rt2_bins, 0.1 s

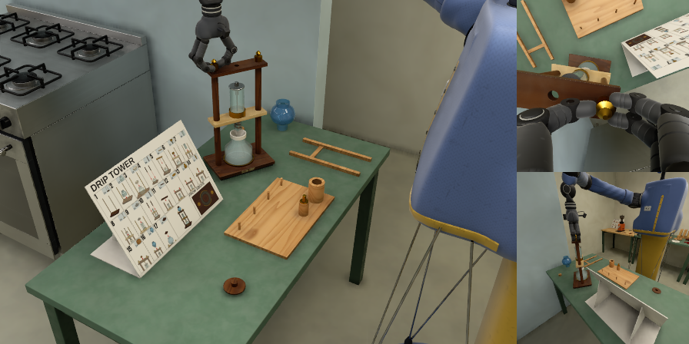R 900 -215 394, -1 0 -100, 48 88 0, 14, tips 0 -19 158, 15 18 160, -15 17 159. Base. Camera 11 1191 1136, 38 -73 -57, -89 -46 0

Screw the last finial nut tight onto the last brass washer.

0 129 128 128 128 126 91 255 128 128 128 128 128 128 128 128 128 128 128 128
